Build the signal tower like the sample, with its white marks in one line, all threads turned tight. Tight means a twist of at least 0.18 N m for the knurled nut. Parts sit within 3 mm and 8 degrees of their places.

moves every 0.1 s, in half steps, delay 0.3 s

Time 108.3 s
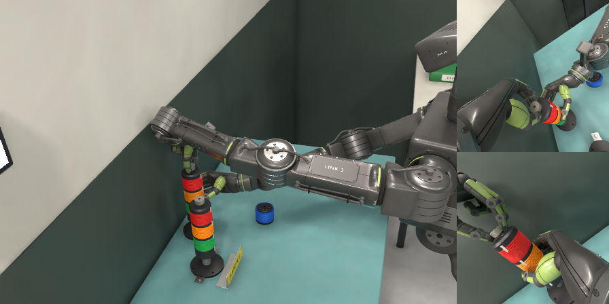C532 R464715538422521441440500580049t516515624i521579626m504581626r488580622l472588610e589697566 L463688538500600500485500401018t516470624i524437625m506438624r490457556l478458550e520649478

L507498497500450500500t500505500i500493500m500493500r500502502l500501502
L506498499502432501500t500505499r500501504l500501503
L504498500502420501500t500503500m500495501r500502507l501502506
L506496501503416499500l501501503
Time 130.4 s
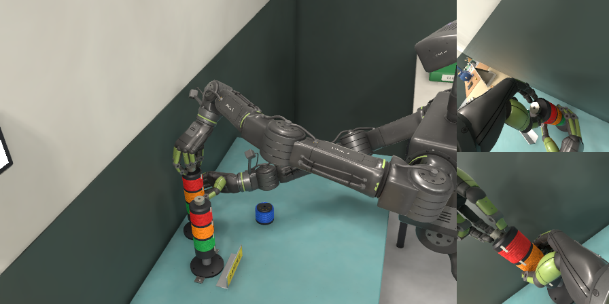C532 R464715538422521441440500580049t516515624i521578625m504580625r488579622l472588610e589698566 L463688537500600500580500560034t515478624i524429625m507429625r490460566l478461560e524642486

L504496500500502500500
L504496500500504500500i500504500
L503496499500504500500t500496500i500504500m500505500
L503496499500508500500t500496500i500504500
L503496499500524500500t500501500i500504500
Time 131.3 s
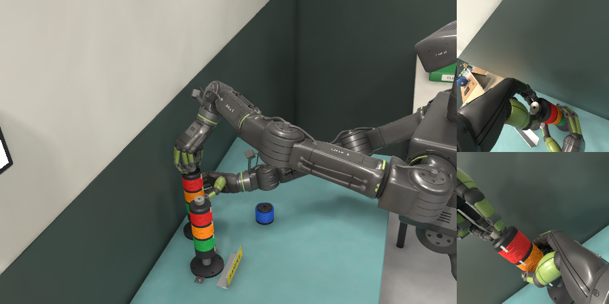C532 R464715538422521441440500580049t516515624i521578625m504580625r488579622l472588610e589697566 L463688537500600500586500551022t516473625i524436625m507436625r490460566l478461560e523641482

Rt501540487m501487497 L502496501502594501500t501476491r500500497e486514421
L501496503502594501500t501476491i499513496m500511495r500500497l500500498
L502496504500596500500t500476492m500511496l500500498
L503496502500592500500t500478492i498512496m500510496r500500497l500500498
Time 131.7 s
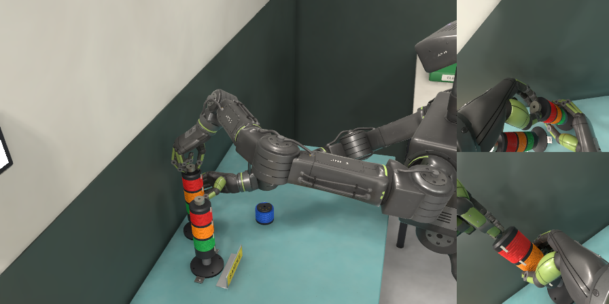C532 R464715538422521441440500580049t516515624i521579625m504580625r488579622l472588610e589697566 L463688537501600500600499494018t516470624i523436625m506438624r490460564l479460558e518640464

L502498501500588500500t499480493i498510497m500509497l500499498
L502498501500588500500t499482494i498509497m500508497r500500497l500499498
L502496504500586500500t499484495i499508497m500506497l500499498
L503496502502572501500t499486496i499507498r500499498l500499498
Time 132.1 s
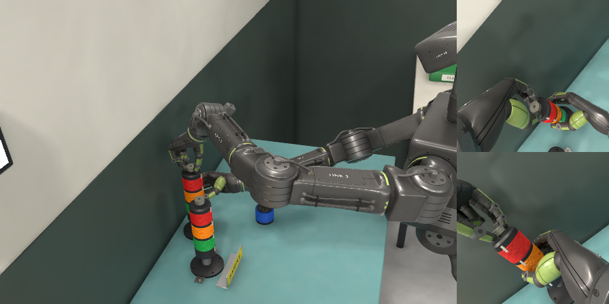C532 R464715538422521441440500580049t515515624i521578625m504580625r488579622l472588610e589698566 L463688538500600499573499431017t516470624i524437625m505438625r490460561l479460555e516645453

L505498503502554501500m501506498l500499498
L504496500500544500500r499499499
L504496500500540500500t499484495r499499499
L504498500499538502500t499485495
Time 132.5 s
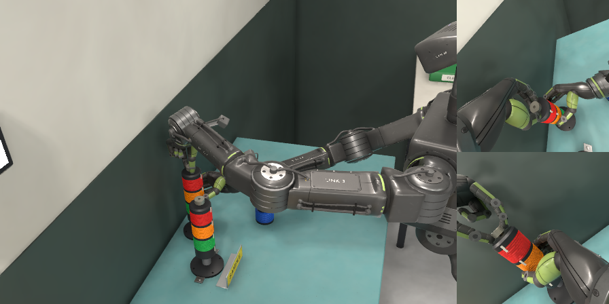C532 R464715538422521441440500580049t515515624i521579625m504580625r488579622l472588610e589698566 L463688538500600500521500402018t516470624i524437625m505438624r491460558l479459552e516651459

L506498501499526502500t499486496r500498499
hold
hold
Lt499488497i499506499m499505498
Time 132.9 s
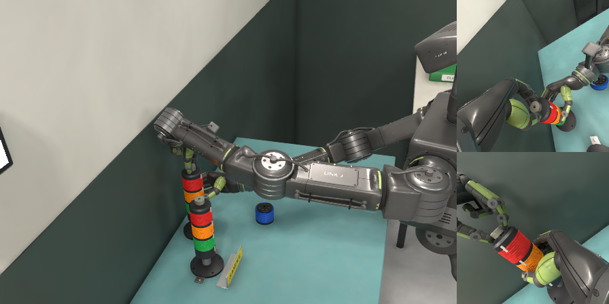C532 R464715538422521441440500580049t515515624i521579625m504580625r488579622l472588610e589698566 L463688538500600501488501401018t515471624i524437625m507438625r490458556l478458551e519650474

Lt499487496i499506498
Lt499486496
Lt499488497i499505498m500504498
Lt500495499i499502500m500502499
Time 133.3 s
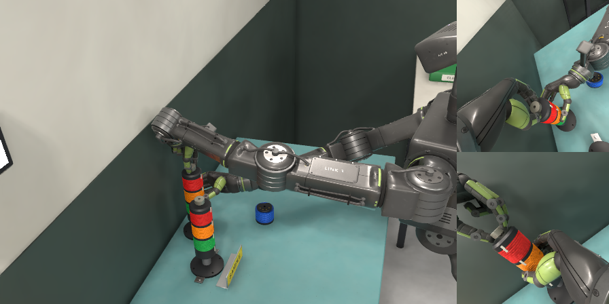C532 R464715538422521441440500580049t515515624i521579625m504580625r488579622l472588610e589698566 L463688538500600500486500401018t515471624i524437625m507438625r490457556l478458551e519650475

L506496499500496500500t500501500i500499500m500499500
L506496499500482500500t500503500i500497500m500497500
L504498498499466502500t500504500i500495500m500495500e483506436
L504498498499446502500t500506499i500493500m500492500r500501504l500502502
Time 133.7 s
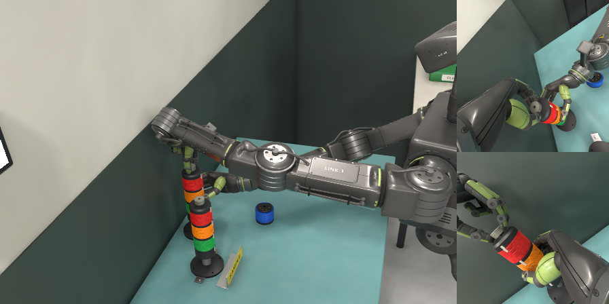C532 R464715538422521441440500580049t515515624i521579625m504580625r488579622l472588610e589698566 L463688538500600500486500401019t515472624i524436625m506438625r490457556l478458551e519650475

L506498499500428500500t500505500l501503503
L506498499503418499500t500502500r500502507l501502505e497480437
L504496500502416501500
L506496501500416500500r500499503l500500502
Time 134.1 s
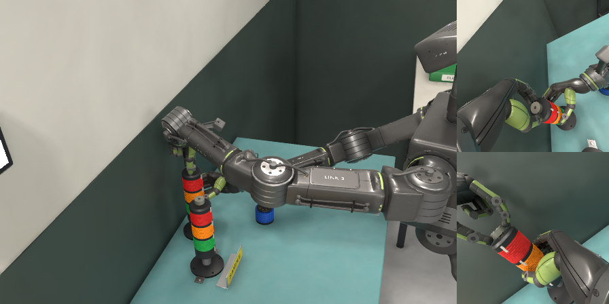C532 R464715538422521441440500580049t515515624i521578625m504580625r488579622l472588610e589698566 L463688538500600499518499402031t515477624i524431625m506432625r490458558l478459552e516651462

L506498501501412498500t500499500r500500502l500500502
L504498500502410501500m500499500r500500502
L503498499502406501500l500500502e510468548
L503496499500404500500l500500502
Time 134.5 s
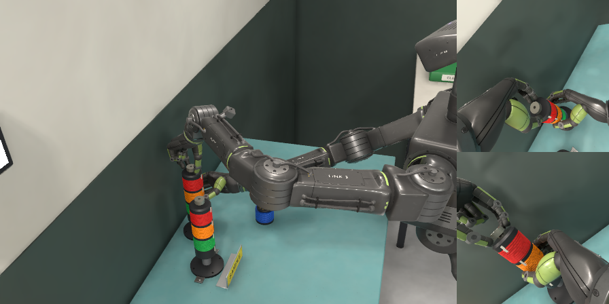C532 R464715538422521441439500580049t515515624i521578625m504580625r488579622l472588610e589697566 L463688537500600499572499431034t515478624i524429625m506429625r490458563l479461556e516645453

Rt503540487r500493499 L503494499500404500500r500501501
L504496500500404500500
L504500500500404500500
L506500501500410500500
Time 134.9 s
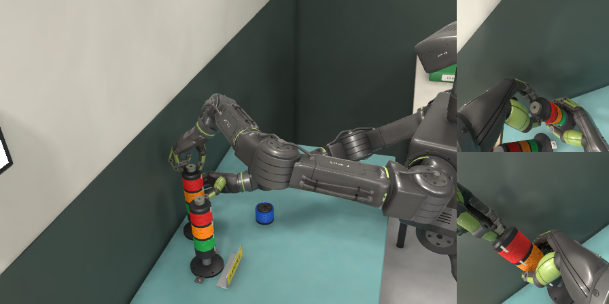C532 R464715538422521441440500580049t515515624i521578625m504580625r488579622l472588610e589698566 L463688537500600500600500502034t515478624i524429625m506428625r490459565l478461559e519638466

L509500501500442500500
hold
L505498496498496499500
hold
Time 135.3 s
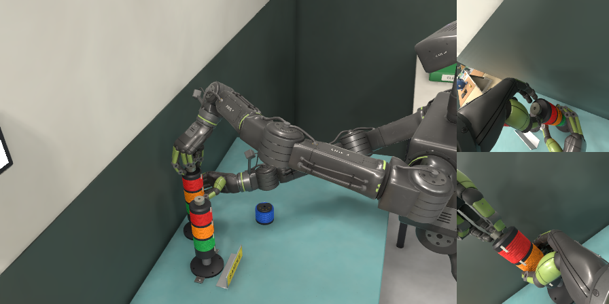C532 R464715538422521441440500580049t515515624i521578625m504580625r488579622l472588610e589698566 L463688537500600500583500556034t515478624i524429625m506428625r490460566l478461559e523640482

hold
L503498502501504498500t500495500i500504500m500504500
L503498502i500509500m500509500
L503498499500504500500i500504500m500504500
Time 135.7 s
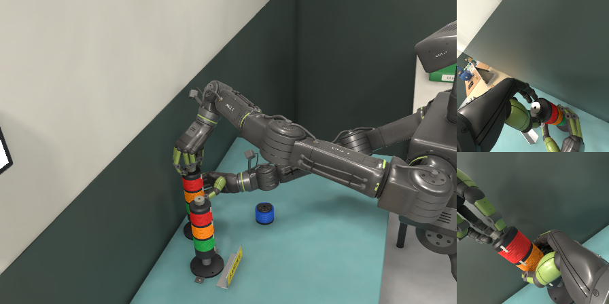C532 R464715538422521441440500580049t515515624i521578625m504580625r488579622l472588610e589698566 L464688537500600500580500560034t515478624i524429625m506428625r490460566l478461559e524641486

L504498500500508500500t500496500i500504500m500504500e500494496
L503498499500522500500t500499500i500503500m500503500
L503496499502542501500t500494498i499503499m500503499
L501496498502566501500t501485495i499507498m500506497r500500497l501500498
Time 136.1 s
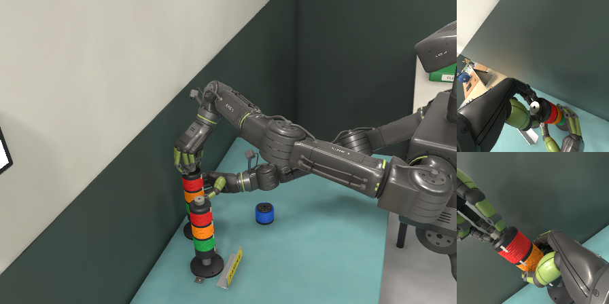C532 R464715538422521441440500580049t515515624i521578625m504580625r488579622l472588610e589698566 L464688537501600500582499557024t515473624i524435625m506435625r490460566l478461559e524641485

L501496498500584500500t502475491i498511496m500510495
L503496499500592500500t502474491i498512496m500510496r500500497l501499497e481504413
L502496501500596500500i498512496m500511496r500500497
L501496503500596500500r500500497l501500498
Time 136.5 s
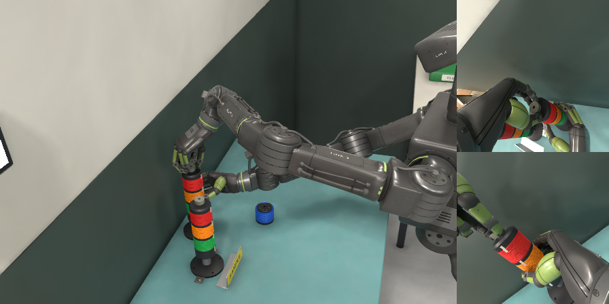C532 R464715538422521441440500580049t515515624i521578625m504580625r488579622l472588610e589698566 L463688537501600500597499523019t516471624i524437625m506437624r490460564l479461558e521639474

L501496503502594501500t501476491r500500497l500500498e492526448
L502496501502590501500t500477492i498511497m499510496r500500497l500500498
L502496501502586501500t500480493i498510497m499509496l500500498
L501496503500584500500t500481493i498509497r500499497l500499498
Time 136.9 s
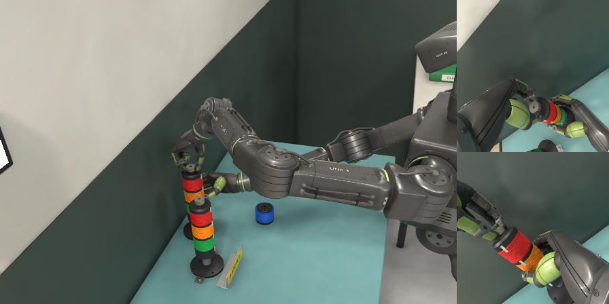C532 R464715538422521441440500580049t515515624i521578625m504580625r488579622l472588610e589698566 L463688538501600499589499454017t516470624i524438625m506438624r490460561l479460555e517641457

L501496503500582500500t500482494m500508497l500499498
L503498502501574498500t499483494m501507497
L505498503503558499500t499483495r499499499l500499499
L503498502500544500500i499508498l500499499
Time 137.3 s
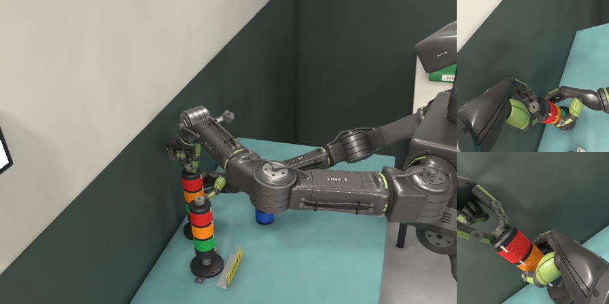C532 R464715538422521441440500580049t516515624i521578625m504580625r488579622l472588610e589698566 L463688538500600499543499410017t516470624i524437625m505438624r491460558l479460553e516648453

L504496500500538500500r499499499
L504498500500536500500r500498499
L506498501498532499500t499484495m500506498
L508498503498518499500
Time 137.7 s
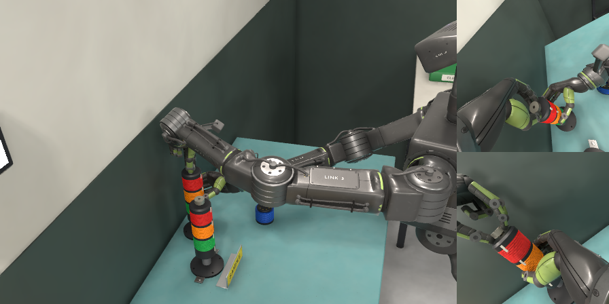C532 R464715538422521441440500580049t516515624i521579625m504580625r488579622l472588610e589698566 L463688538500600500503500400018t516471624i524437625m506438624r490459557l478458551e516651463

hold
Lt498486496i499507498
hold
L506498499
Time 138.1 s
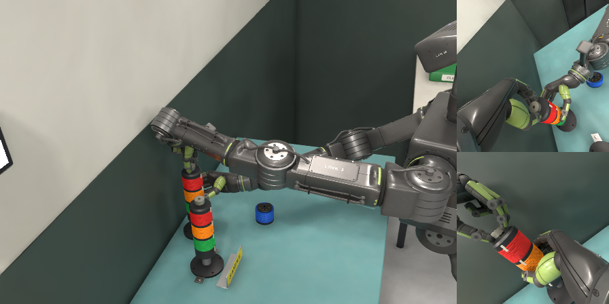C532 R464715538422521441440500580049t516515624i521579625m504580625r488579622l472588610e589697566 L463688538500600500485500401018t516470624i524437625m506437625r490457556l478458551e519650476

hold
hold
L507498500500498500500t499493498i499503499m500503499
L507498500500492500500t501500500i500501500m500501500
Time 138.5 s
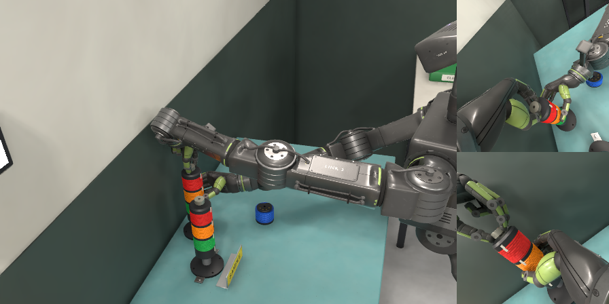C532 R464715538422521441440500580049t516515624i521579625m504580625r488579622l472588610e589697566 L463688538500600500485500401018t516471624i524437625m507437625r490457556l478458551e519649476

L506498499500478500500t500502500i500498500m500498500
L506498499500462500500t500504500i500496500m500496500e485504429
L506498499500442500500t499505500i500492500m500492500r500501502l500501501
L506498499500426500500t499505500r500503503l500501503
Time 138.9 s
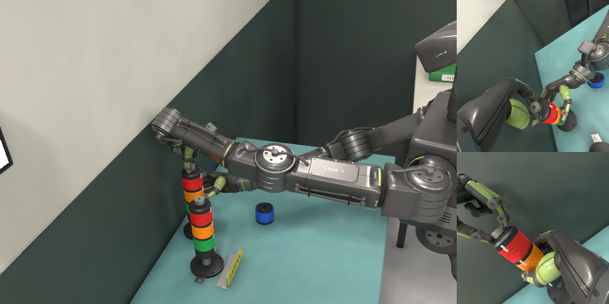C532 R464715538422521441440500580049t516515624i521579625m504580625r488579622l472588610e589697566 L463688538500600500489500401020t516473624i524437625m507437625r490457556l478458551e518650474

L507496500500418500500t499503500r500501505l500501503
L506496501500416500500t499501500i499499500r500501503l501502506
L506498501502416501500r500499505
L504498500503414499500t500499500r500501505l500500503e504464512
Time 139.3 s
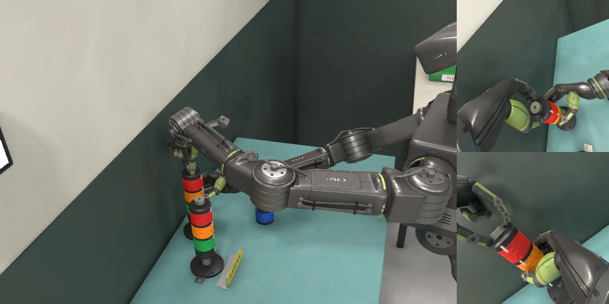C532 R464715538422521441440499580049t516515624i521578625m504580625r488579622l472588610e589698567 L463688538500600500535500406033t516478624i524429625m507430625r490459558l478459553e516649457

L503498499501410498500r500501505l500500502
L502496501500408500500l500500502
L504498500500406500500
L504496500500404500500e516486585
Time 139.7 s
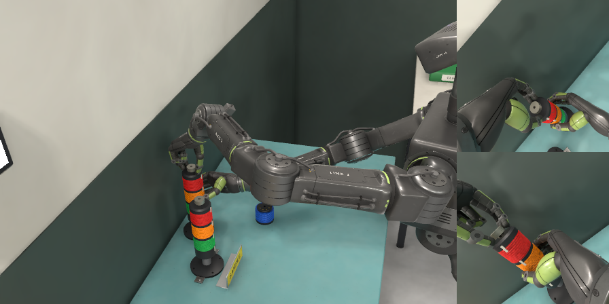C532 R464715538422521441440500580049t516515624i521578625m504580625r488579622l472588610e589698566 L463688537501600500584500446034t515478624i524429625m507429625r490459564l478460558e517643453

L504498500500402500500
Rt501540488 L504496500500404500500
L507500500498414499500
L509500501498446499500
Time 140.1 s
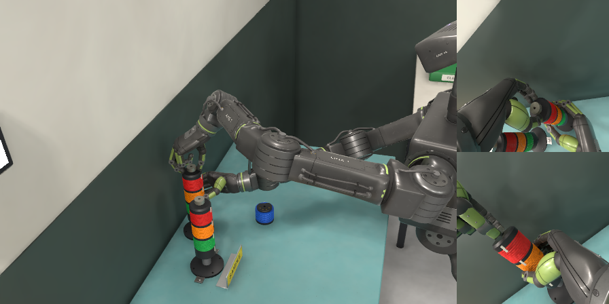C532 R464715538422521441440500580049t516515624i521578625m504580625r488579622l472588610e589698566 L463688537500600501599500513033t515478624i524429625m507429625r490460566l478461560e519638466

hold
hold
L504498498500500500500
hold
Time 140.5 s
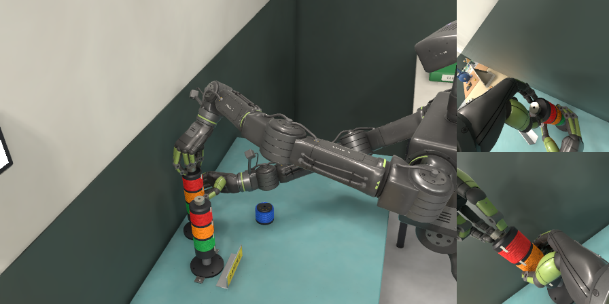C532 R464715538422521441440500580049t515515624i521578625m504580625r488579622l472588610e589698566 L463688538500600500580500560033t515478624i524429625m507429625r490460566l478461560e524640485

hold
L504496500500502500500t500495500i500505500m500504500
L504496500500504500500
L503496499500506500500i500505500m500504500
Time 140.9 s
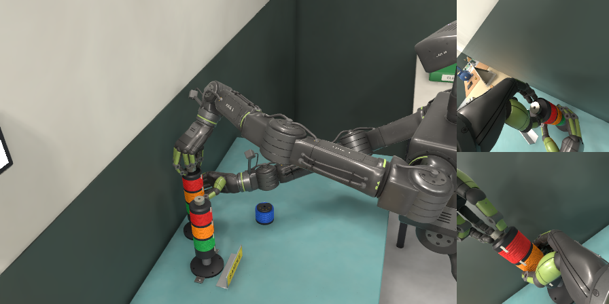C532 R464715538422521441440500580049t515515624i521578625m504580625r488579622l472588610e589697566 L463688537500600500580500560033t515478624i524429625m507429625r490460566l478461560e524640486

L503496499500508500500t500496500i500505500m500504500
L503496499500522500500t500501500m500504500
L503498499500540500500t500498500i500501500m499500500e486486454
L503498499500564500500t501488496i499504498m499503498r500500498l501500499
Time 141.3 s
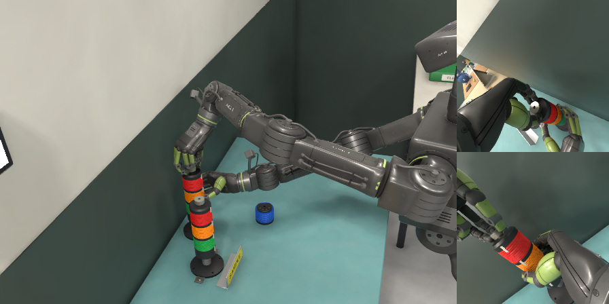C532 R464715538422521441440500580049t515515624i521578625m504580625r488579622l472588610e589697566 L464688537500600500582500557025t515474624i524434625m507433625r490460566l478461560e524640485

L503498499500584500500t502477492i499509496m499508496r500500497l501500497
L502496501500594500500t502473490i498512496m500511496
L500496500502596501500i498512496m500510496r500500497e484510420
L502496501503596499500i498513496m500510496r500500497l501500498
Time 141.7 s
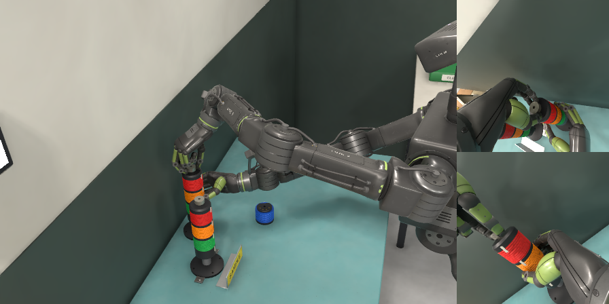C532 R464715538422521441440500580049t515515624i521578625m504580625r488579622l472588610e589698566 L464688538500600500597500523020t516471624i523436625m506436624r490460565l479461559e521638475

L502496501500594500500m500510496l501499498
L501496503500590500500r500500497l501499498
L501496503502586501500t500477492i498511497r500500497l500500498
L502496501502584501500t500478493m500509497l500500498
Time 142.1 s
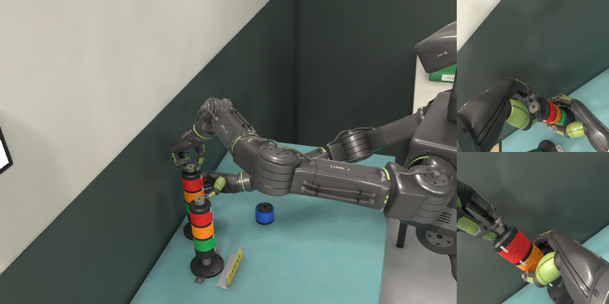C532 R464715538422521441440500580049t515515624i521578625m504580625r488579622l472588610e588698566 L464688537501600500589499454017t516470624i523437625m506437624r490460562l479461556e517640457

L502496501501584498500t500479493i498510497m500508497r500499497l500500498
L502498504501576498500t500480493l500499498
L505498503502558501500t499482494i499509497m500507497
L503498502500544500500t499483494i499508497m500506497r499499499
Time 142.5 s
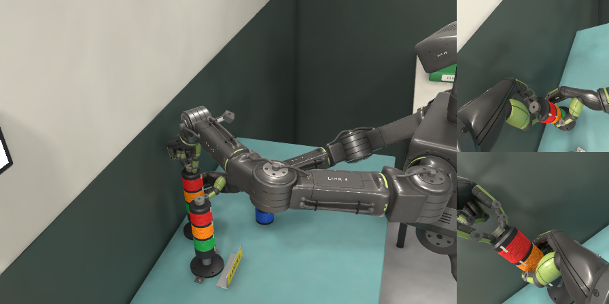C532 R464715538422521441440500580049t515515624i521578625m504580625r488579622l472588610e589698566 L463688538500600500543500410018t516470624i523437625m506437624r491460559l479460553e516647453

L503498502498538499500t499484495r499499499l500499499
L503498502500538500500
L506496501501530498500t499482494i499509497m500507497r500498499
L506498501501516498500t499480493i498510497
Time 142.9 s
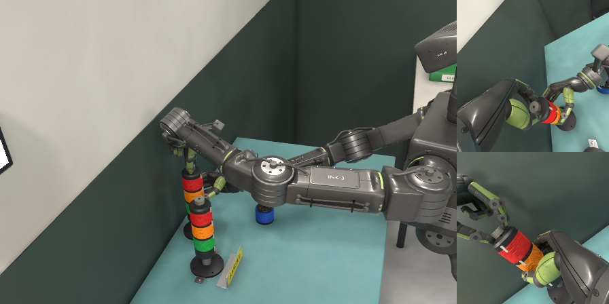C532 R464715538422521441440500580049t515515624i521578625m504580625r488579622l472588610e589698566 L463688538500600500503500400018t516470624i524437625m506437624r490459557l479459552e516651463

Lm499508497
hold
L508498498
hold
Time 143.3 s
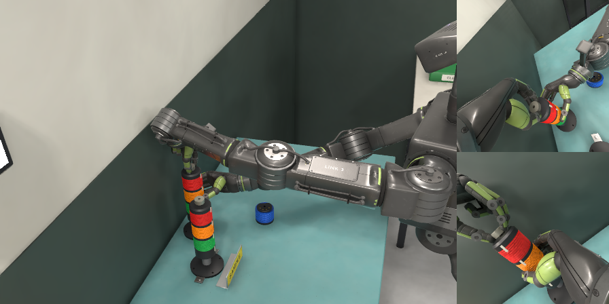C532 R464715538422521441440500580049t515515624i521579625m504580625r488579622l472588610e588697566 L463688538500600501485501401018t516470624i524437625m506437624r490457556l478458551e519650476

hold
hold
L506498501500498500500t499489497i499506498m500504498
L506498501500492500500t500499500i500501500m500501500
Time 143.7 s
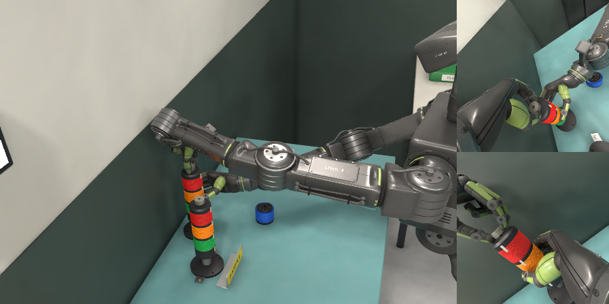C532 R464715538422521441440500580049t515515624i521578625m504580625r488579622l472588610e588697566 L463688538500600501485501401018t516470624i523437625m505437624r490457556l478458551e519650475

L504498500497478501500t500502500i500498500m500498500
Rt502540488m500487498 L504498498498462499500t500503500i500496500m500496500e486500435
L504498498500440500500t500505499i500494500m500493500r500501502l500501501
L506498499502424501500t499505500i500494500m500494501r500502504l500501503
L507498500502418501500m501496501r500501503l500501503
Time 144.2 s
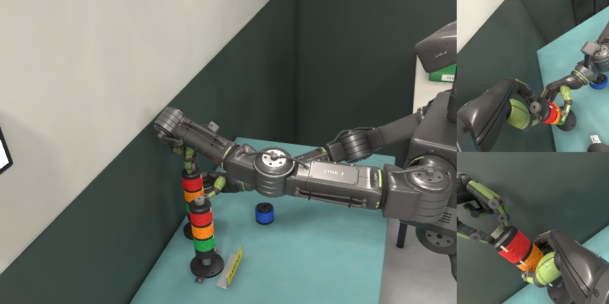C532 R464715538422521441440500580049t515515624i521578625m504580625r488579622l472588610e589697566 L463688538500600500496500400022t516473624i523436625m505436624r490457556l478458551e518650470

L506496501500418500500t499502501r500501506l501501505e504468474
L505496503501416498500r500501505l500501504
L506498501503414499500r500500504l500500503
L504496500502412501500r500500502l500500502
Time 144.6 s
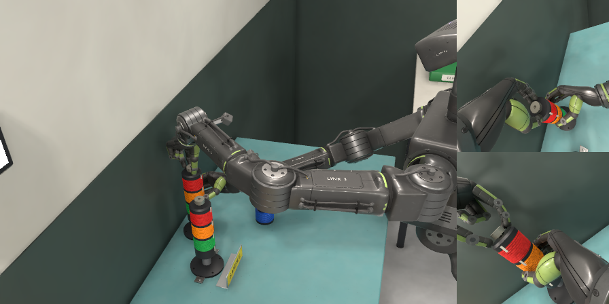C532 R464715538422521441440500580049t515515624i521578625m504580626r488579622l472588610e589697566 L463688537500600500550500413033t515478624i523429625m506430625r490459559l478460554e516648454

L503498499500408500500r500500502e510470553
L504498500500404500500
L504496500500404500500l501500501
L504496500500404500500r500500501e522496598
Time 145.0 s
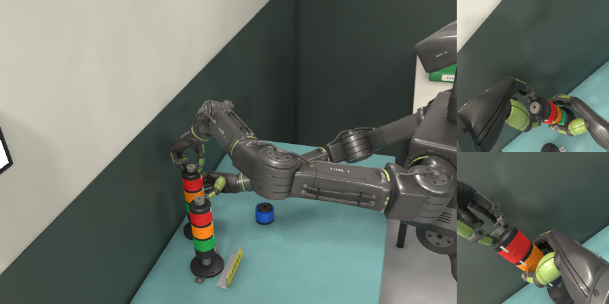C532 R464715538422521441440500580049t515515624i521578625m504580626r488579622l472588610e589698566 L463688537500600500592500460034t515478625i523429625m506429625r490459564l478460558e517641455

L504498500500404500500
L506498501500412500500l500501501
L507500500499446497500
hold
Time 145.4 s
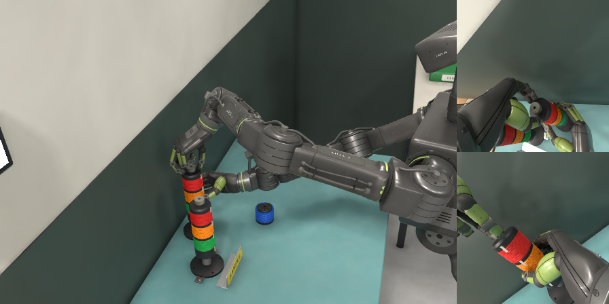C532 R464715538422521441440500580049t515515624i521578625m504580626r488579622l472588610e589698566 L463688537500600501595500530034t515478625i523429625m506429625r490459566l479460559e520637471

L504498498500498500500
L506498499
hold
hold
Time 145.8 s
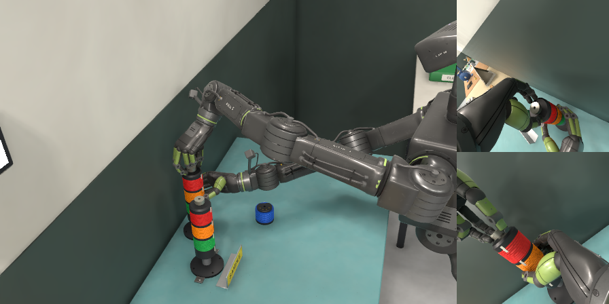C532 R464715538422521441440500580049t515515624i521578625m504580626r488579622l472588610e588698566 L464688537500600500580499560034t515478625i523429625m506429625r490459566l479461560e525640486

Lt500494499i500504500m500504500
L502498501500504500500
Lt500494499m500504500
L503496499500508500500t500496500i500504500m500504500
L506496499500522500500t500502500m500504500
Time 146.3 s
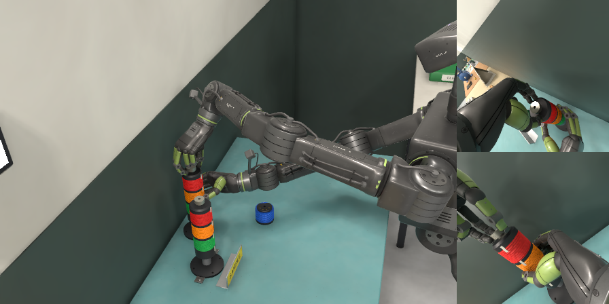C532 R464715538422521441440500580049t515515624i521578625m504580626r488579622l472588610e589698566 L464688537500600500580500560033t515477625i523430625m506430625r490459566l479461560e525639485

L503496499499540502500i500504500m500504500
L501498498500566500500t500496499i500501500m500501499e479484431
L503498499500586500500t502483496i499505498m500506497r500500498l500499498
L504498500500594500500t503473492i499510497m499510496r500500497l501500497
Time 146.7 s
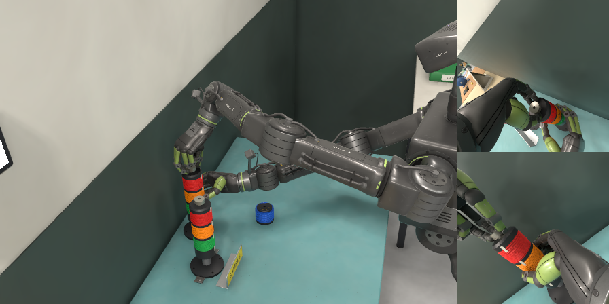C532 R464715538422521441440500580049t515514624i521578625m504580626r488579622l472588610e589698566 L464688537500600500585500552023t515473624i523435625m506435625r490459566l479461560e523639482

L502496501500594500500t502473490i498512496m499511495
L501496503500594500500i498513496m499512496r500500497l501499497
L501498503500594500500t501475491r500500497l501500497e491526450
L501498503501592498500
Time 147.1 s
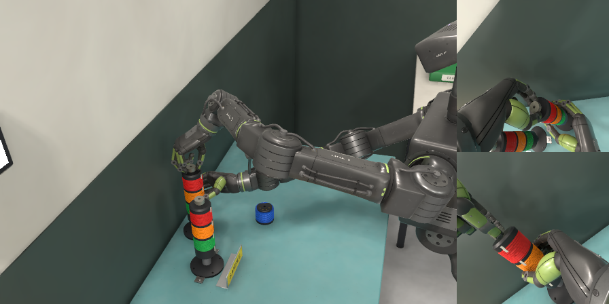C532 R464715538422521441440500580049t515515624i521578625m504580626r488579622l472588610e589698566 L464688537500600500600500496018t516470624i523436625m506438624r490459564l479461558e519637465

L503496502501586498500t500478492i499512496m501510496r500500497l500500498
L503498502502584501500t500479493i499511497m501508496l500500498
L502498501502584501500t499482494i499509497m501507497r499500497
L503496502500574500500t499485496i499507498m500506498l500499498
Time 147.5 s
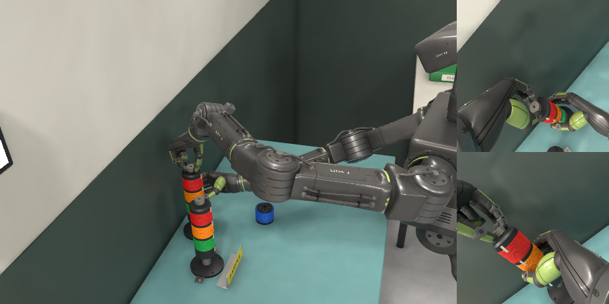C532 R464715538422521441440500580049t515515624i521578625m504580626r488579622l472588610e589698566 L463688538501600499574499433017t516470624i523437625m505439624r491460561l479461555e517642453

L505496503500558500500r500499498
L505496503500544500500t499485496m500506498
L503498502500538500500t499486496i499506498m500505498l500499499
L504498500499538502500t499487496r499499499
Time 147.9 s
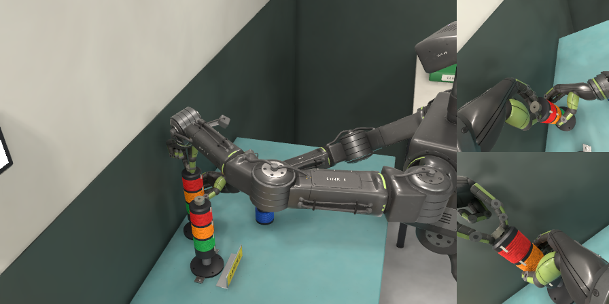C532 R464715538422521441440500580049t515515624i521578625m504580626r488579622l472588610e589698566 L463688538500600500524500403018t516471624i524437625m506438625r490460558l479460552e516649458

L504498500499532502500i499505498
Lr499499499l500499500
L507498500499504502500t499486496i499506499r500498499
Lt499484495i498507498m500506497
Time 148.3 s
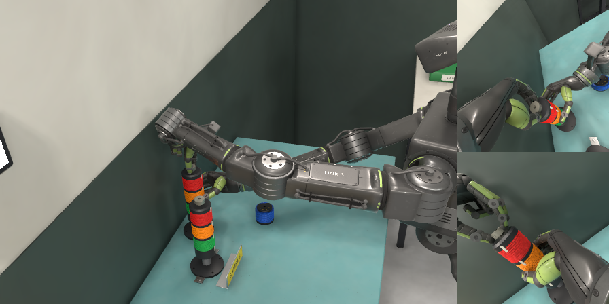C532 R464715538422521441440500580049t515515624i521578625m504580626r488579622l472588610e589698566 L463688538500600500493500400018t516471624i524437625m506438625r490459557l478459551e518650470

Lt499485496m500505498
Lt499488496i499505498m500504498
L506496501500500500500t499486496i499506498m500505498
Lt499492498i500503499m500503499
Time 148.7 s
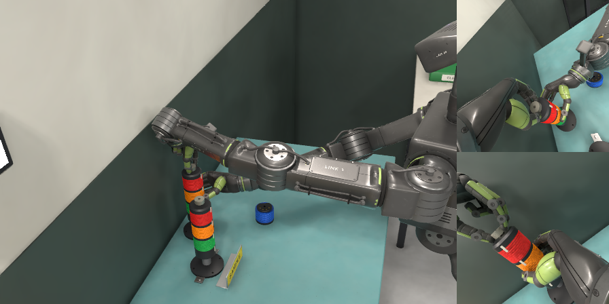C532 R464715538422521441440500580049t515515624i521578625m504580626r488579622l472588610e589698566 L463688538500600500486500401018t515471624i524437625m506438625r490457556l478458551e519650475

L506498501500498500500t500499500i500501500m500501500
L506498499500488500500t500502500i500498500m500498500
L504498498499472502500t500503500i500496500m500496500
L504498498499454502500t500505500i500493500m500491500r500501502l500501501
